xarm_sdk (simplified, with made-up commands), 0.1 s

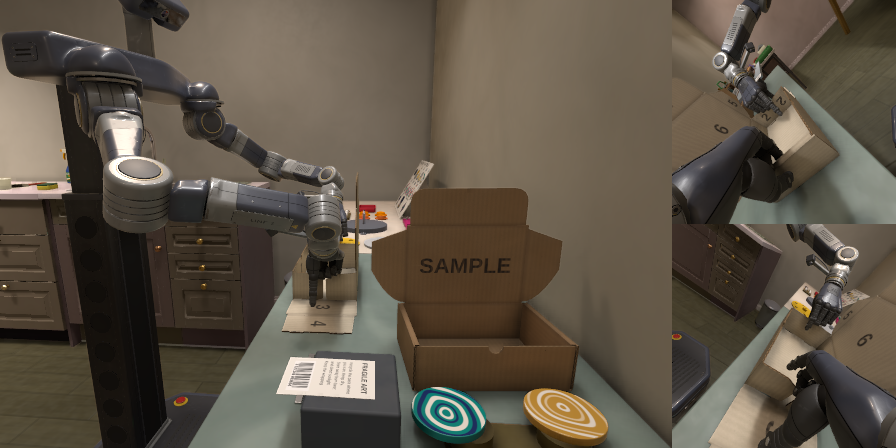R 481 -135 34, -9 11 -99, -2 99 11, 71, tips 15 -12 123, 16 106 124, 6 43 74, -10 40 66, -22 39 60. L 490 99 57, 15 -13 -98, -1 99 -13, 0, tips 15 -41 123, 16 -61 123, 6 -43 72, -10 -41 65, -21 -39 59. Base. Camera 614 -933 357, -11 97 -21, 99 11 -1
right.set_servo_cartesian([481.4, -135.3, 34.3, 173.5, -5.1, -178.4])
right.set_gripper_position(633)
right.move_thumb(14.9, -11.8, 122.8)
right.move_index(15.7, 105.9, 123.5)
right.move_middle(5.9, 43.4, 73.9)
right.move_ring(-9.5, 39.7, 65.6)
right.move_little(-21.5, 38.6, 59.9)
left.set_servo_cartesian([489.7, 98.7, 56.9, -172.4, 8.2, -178.1])
left.set_gripper_position(0)
left.move_thumb(15.0, -41.4, 122.8)
left.move_index(15.9, -61.1, 123.4)
left.move_middle(6.4, -43.5, 72.5)
left.move_ring(-9.9, -40.5, 64.8)
left.move_little(-21.2, -39.2, 58.7)
base.move(0.0, 0.0, 0.0)

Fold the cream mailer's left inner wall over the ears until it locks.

right.set_servo_cartesian([480.5, -136.3, 27.7, 174.0, -6.0, -178.4])
right.move_thumb(15.0, -12.5, 122.7)
right.move_index(16.1, 106.2, 123.5)
right.move_middle(6.7, 43.4, 76.0)
right.move_ring(-10.0, 40.7, 67.7)
right.move_little(-21.3, 38.6, 59.9)
left.set_servo_cartesian([489.6, 98.1, 56.7, -167.1, 7.9, -178.0])
left.move_thumb(20.9, -77.2, 100.5)
left.move_index(22.3, -28.5, 105.7)
left.move_middle(6.4, -43.5, 69.6)
left.move_ring(-10.3, -40.5, 62.0)
left.move_little(-20.2, -39.1, 55.8)
